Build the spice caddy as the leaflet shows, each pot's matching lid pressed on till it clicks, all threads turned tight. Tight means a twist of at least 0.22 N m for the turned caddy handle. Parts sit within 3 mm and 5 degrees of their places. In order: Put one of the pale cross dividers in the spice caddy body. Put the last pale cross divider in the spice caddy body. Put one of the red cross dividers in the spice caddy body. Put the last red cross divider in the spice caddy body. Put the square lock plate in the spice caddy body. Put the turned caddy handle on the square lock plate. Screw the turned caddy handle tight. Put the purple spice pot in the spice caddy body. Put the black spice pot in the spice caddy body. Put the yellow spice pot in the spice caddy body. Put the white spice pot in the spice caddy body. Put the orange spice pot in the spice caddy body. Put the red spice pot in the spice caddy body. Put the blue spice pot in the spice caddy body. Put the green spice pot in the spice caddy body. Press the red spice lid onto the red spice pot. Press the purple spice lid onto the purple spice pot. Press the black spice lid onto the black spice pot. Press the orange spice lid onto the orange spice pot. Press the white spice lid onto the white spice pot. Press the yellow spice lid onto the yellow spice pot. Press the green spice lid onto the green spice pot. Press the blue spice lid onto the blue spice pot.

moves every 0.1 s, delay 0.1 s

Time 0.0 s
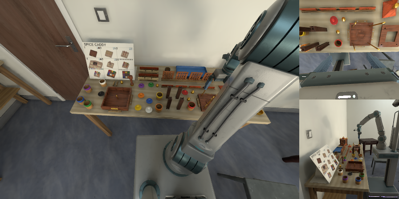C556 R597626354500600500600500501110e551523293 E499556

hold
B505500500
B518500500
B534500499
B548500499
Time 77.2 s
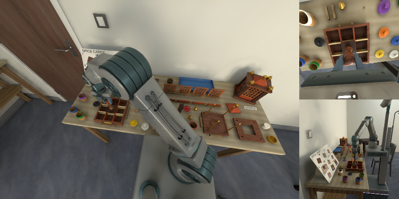C556 R432654349502600500596499472033e485547299 E509556

R501502500500556500500
R501502500500556500500e486505484
R501502500500557500500
R501502500500557499500
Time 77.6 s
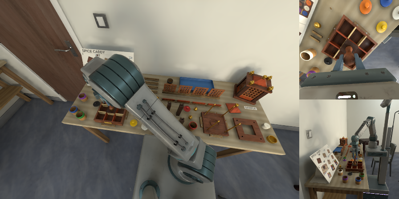C556 R432654349501600499547499412033e480548293 E509556

R501502500500556499500
R501502500500556499500
R501502500500555500500
R501502500500548500500
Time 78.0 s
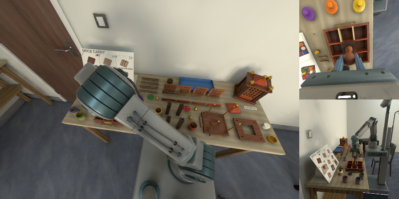C556 R432654349500600499470499405033e476550288 E509556

R501502500500538500500
R501502500500523500500
hold
hold
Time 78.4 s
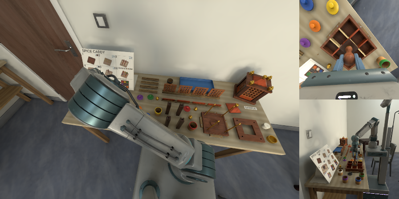C556 R432654349499600500425499433033e473552284 E509556

hold
R501502500500492499513
R501502500501482499500
R501501500501466499500
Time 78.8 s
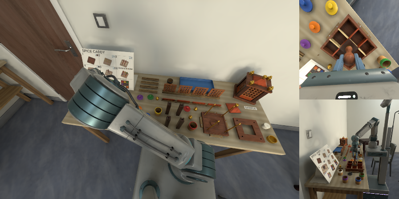C556 R432654349500600500427500432041e473552284 E509556

R501499500501453500500
R500499500500446500500
R500500500500444500500
R500500500500443500500
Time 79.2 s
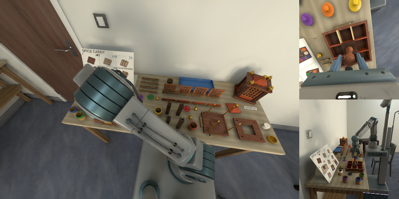C556 R432655349501600501478501402046e476550288 E509556

R501500500500443500500
R500499500500444500500
R500499500500444500500
R500500500500444499500
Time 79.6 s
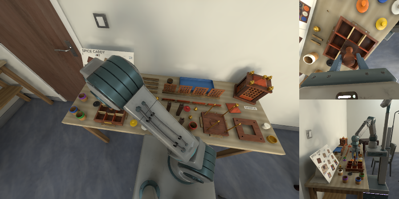C556 R432655349500600501556501417046e481548293 E509556

R501500500500444499500
R500500500499444500500
R500500500499443500500
R500500500500443500500
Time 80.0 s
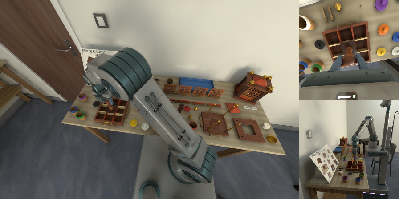C556 R432655349501600501598499483046e486547300 E509556

R500500500500444500500
R500500500500444500500
R500500500500444500500e508501511
R500500500500444500500
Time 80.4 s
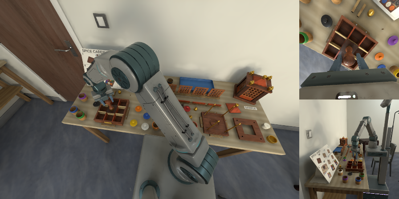C556 R432655349500600501581499559046e491547306 E509556

R501500499500444499500
R501500500500443499500
R500500500500443500500
R500500500500444500500
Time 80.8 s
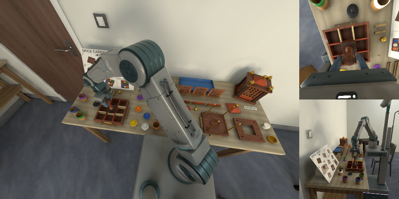C556 R432655349501600501513499599046e494548310 E509556

R501500500500444500500
R500500500500444500500
R500500500500444500500
R500500500500443500500
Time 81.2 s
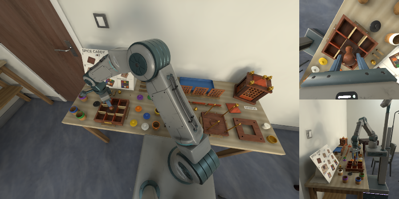C556 R432655349500600501437500578046e499549317 E509556

R501500500500443499500
R500500500500444500500
R500500500500444500500
R500500500500444500500
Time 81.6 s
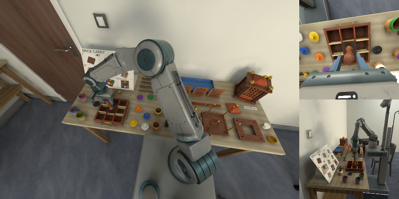C556 R432655349501600501400501508046e503552323 E509556

R501500499500444499500
R500500500500444500500
R500500500499445500500
R500500500500452500500
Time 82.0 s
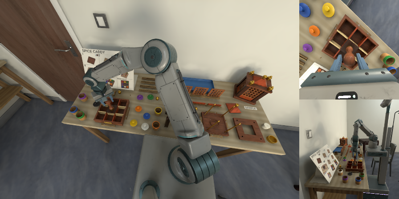C556 R432655349501600501425501434046e507556329 E509556

R500500500500464500460
R500500500500486500460
R501500500500509500467
R501500500500532500500
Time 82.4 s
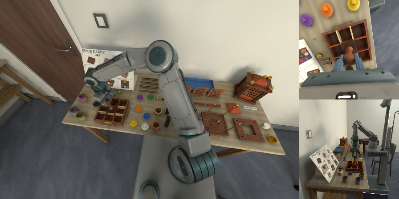C556 R432655349500600501466501406033e510560333 E509556

R501500500500548500500
R501500500500556500500
R501500500500557500500
R500500500500557500500
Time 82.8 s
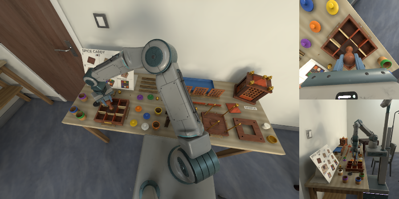C556 R432655349501600501419501441032e507556328 E509556

R500500500500557500500
R500500500500556500500
R501500500500556500500
R501500500501556500500
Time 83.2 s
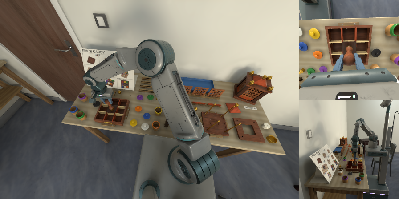C556 R432655349501600500402501518032e503552323 E509556

R501500500501557500500
R501500500501557500500
R500500500500557500500
R500500500500556500500
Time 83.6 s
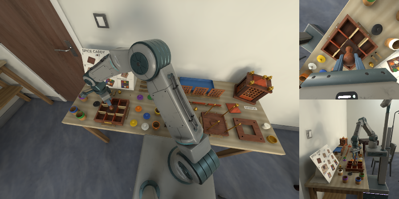C556 R432655349501600500437500578032e499549316 E509556

R500500500501556500500
R500500500501556500500
R500500500501557500500
R501500500501557500500
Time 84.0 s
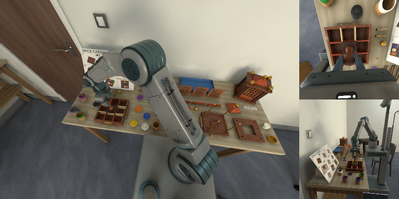C556 R432655349501600500522500598032e494548311 E509556

R501500500500556500500
R501500500500556500500
R501500500500556500500
R500500500500557500500
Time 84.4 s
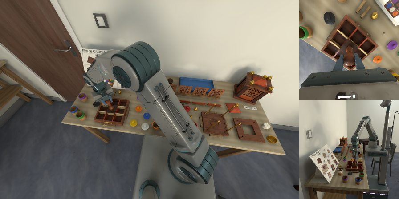C556 R432655349500600500586500552032e490547305 E509556

R500500500500557500500
R500500500500556500500e486502483
R500500500500556500500
R500500500500556500500
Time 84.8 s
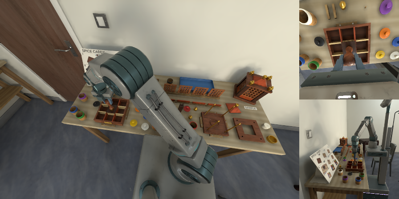C556 R432655349500600500596500474032e485547299 E509556

R500500500500557499500
R501500500500557499500
R501500500500556499500
R500500500500556500500
